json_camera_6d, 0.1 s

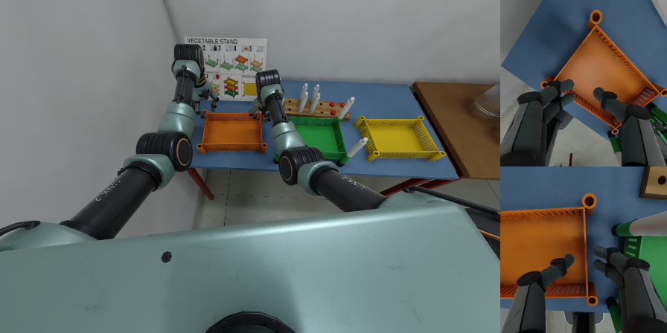R 53 -232 794, -2 23 97, 100 -1 3, 28, tips 0 -23 145, 12 22 146, -12 22 147. L -182 -240 724, 1 40 92, 79 -57 24, 28, tips 0 23 145, 12 -22 147, -12 -22 147. Base. Camera 724, 0 -45 -89
{"right": {"position": [0.053, -0.232, 0.794], "rotation": [-0.016, -0.972, 0.233, 1.000, -0.010, 0.026], "gripper": 0.028, "thumb": [0.000, -0.023, 0.145], "index": [0.012, 0.022, 0.146], "middle": [-0.012, 0.022, 0.147]}, "left": {"position": [-0.182, -0.240, 0.724], "rotation": [-0.617, -0.721, 0.316, 0.787, -0.568, 0.239], "gripper": 0.028, "thumb": [0.000, 0.023, 0.145], "index": [0.012, -0.022, 0.147], "middle": [-0.012, -0.022, 0.147]}, "base": [0.000, 0.000, 0.000]}

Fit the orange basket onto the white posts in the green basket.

{"right": {"position": [0.055, -0.225, 0.808], "rotation": [-0.016, -0.973, 0.230, 1.000, -0.010, 0.027], "gripper": 0.028, "thumb": [0.000, -0.023, 0.145], "index": [0.012, 0.022, 0.147], "middle": [-0.012, 0.022, 0.147]}, "left": {"position": [-0.201, -0.225, 0.758], "rotation": [-0.383, -0.868, 0.314, 0.923, -0.366, 0.116], "gripper": 0.028, "thumb": [0.000, 0.023, 0.146], "index": [0.012, -0.022, 0.147], "middle": [-0.012, -0.022, 0.147]}, "base": [0.000, 0.000, 0.000]}
